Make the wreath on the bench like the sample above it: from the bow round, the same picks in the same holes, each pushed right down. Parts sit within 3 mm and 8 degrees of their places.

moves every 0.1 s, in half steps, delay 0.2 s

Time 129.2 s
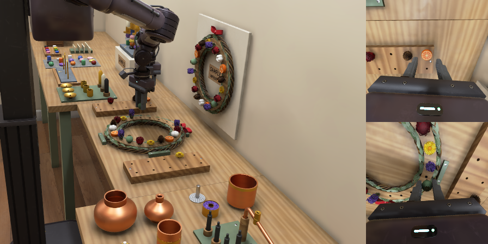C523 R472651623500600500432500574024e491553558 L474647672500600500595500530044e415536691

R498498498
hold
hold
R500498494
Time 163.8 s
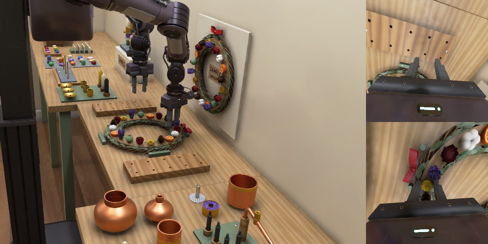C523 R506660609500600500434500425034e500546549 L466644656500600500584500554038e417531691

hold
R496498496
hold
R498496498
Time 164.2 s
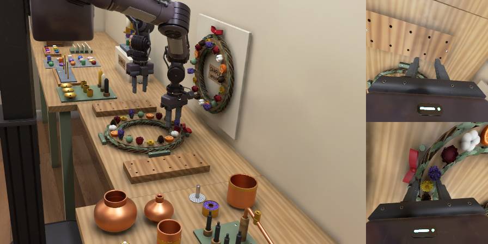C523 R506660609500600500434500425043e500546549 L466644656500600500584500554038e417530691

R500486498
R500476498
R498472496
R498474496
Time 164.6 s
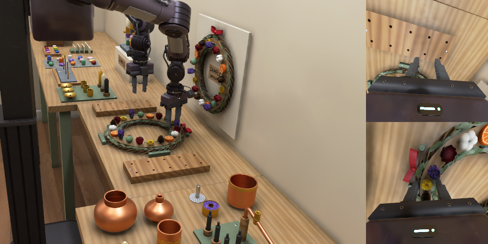C523 R506658609500600500434500425043e501545548 L466644656500600500584500554038e417530691

R500482498
R498494498
hold
R498500498500500500460
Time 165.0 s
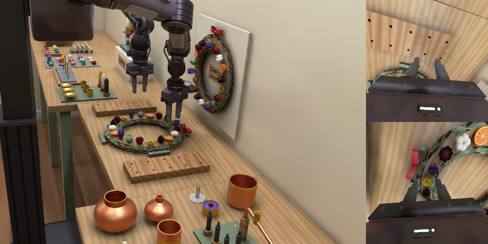C523 R506654609500600500434500425043e502543547 L466644656500600500584500554038e417530691

R498498498500500500460
R498498496500500500460
hold
R498500498502500500462
R498500498
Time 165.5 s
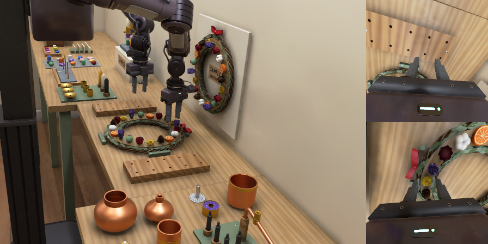C523 R506654609500600500434500425030e502543547 L466644656500600500584500554038e417530691

hold
hold
hold
R500504498
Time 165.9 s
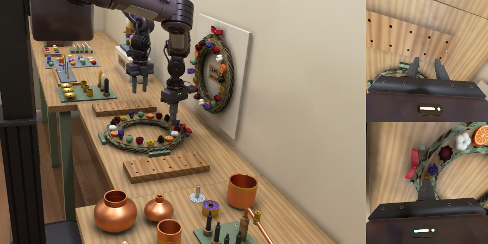C523 R506654609500600500434500425000e503543547 L466644656500600500584500554038e417530691

R500512498
R498516496
R498516498500500500500
R496522498
R496528498
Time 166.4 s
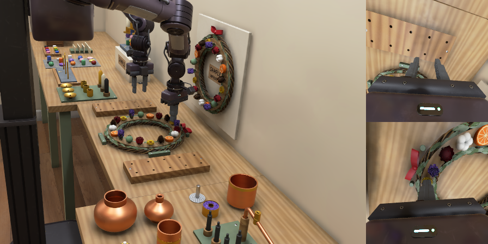C523 R506656609500600500434501425000e502544548 L466644656500600500584500554038e417530691

hold
hold
hold
R496506496
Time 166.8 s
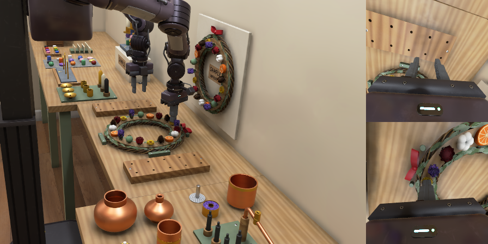C523 R506656609501600500434500425000e501545548 L466644656500600500584500554038e418530691

R496486496500500500535
R498466494
R499452486e517468483
R502450454e528462459
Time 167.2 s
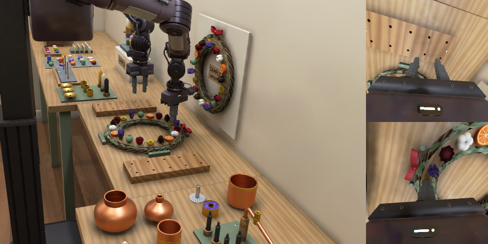C523 R506655609500600500434500425000e503543547 L467644656500600500584500554038e417531691

R507452424500500500528e535460430
R512470404e532472417
R513488396e524480411
R513498394e516486411
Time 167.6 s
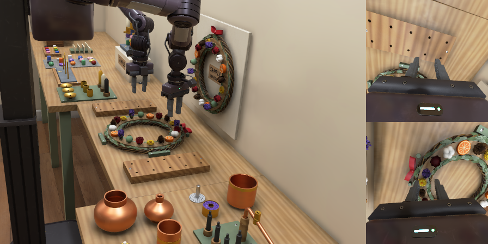C523 R507644597501600500434501425043e510534532 L466644656500600500584500554038e417530691

R513498396e510484410
R513498396e504482412
R511500394e496486408
R511500392e490484409
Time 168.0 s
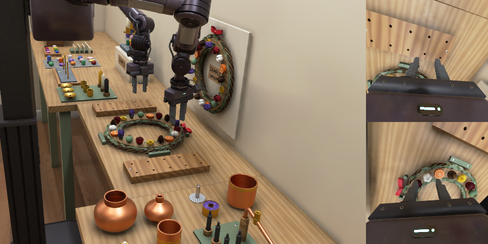C523 R510644574500600500434500425043e512530511 L466644656500600500584500554038e417531691

R513500396e482492407
R512500406e476502411
R508500418
R507500442
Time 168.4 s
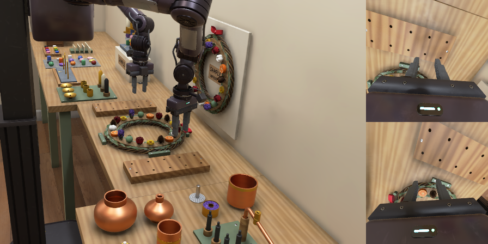C523 R513644551500600500434500425043e508529490 L466644656500600500584500554038e417531691

R504500464500500500500
R501500482
hold
hold
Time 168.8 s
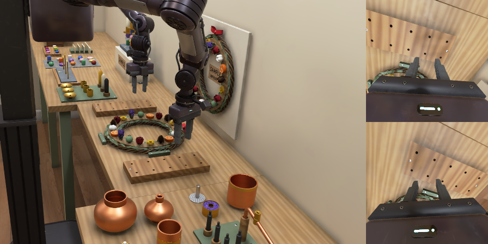C523 R515644540500600500434500425043e505528482 L467644656500600500584500554038e417531691

hold
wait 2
R498498502
hold
R498500500
